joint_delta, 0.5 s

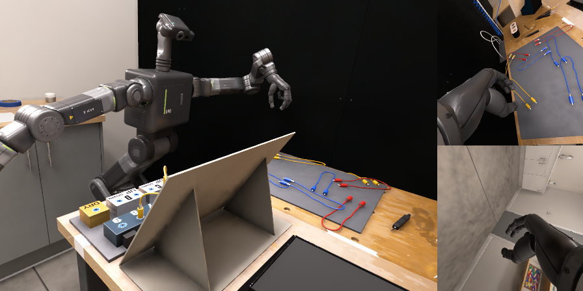R joints 2 83 -91 32 110 19 -12, 49 -969 763, -35 -75 -56, 93 -35 -12, 34, tips 15 22 124, 24 72 126, 6 71 125, -10 40 66, -22 39 59. L joints 100 47 -64 108 71 -96 56, 501 194 1112, 0 -3 -100, -100 0 0, 27, tips 15 -26 124, 23 -68 125, 6 -68 126, -10 -40 66, -21 -39 59. Torso joints 256. Base. Camera 815 -957 1292, -43 85 -32, 87 48 8

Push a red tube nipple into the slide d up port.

R477419530732421580417501t500499500r500500500l500500500 L500500500500500500500501t500500500i500500500m500500500r500500500l500500500 B500500500
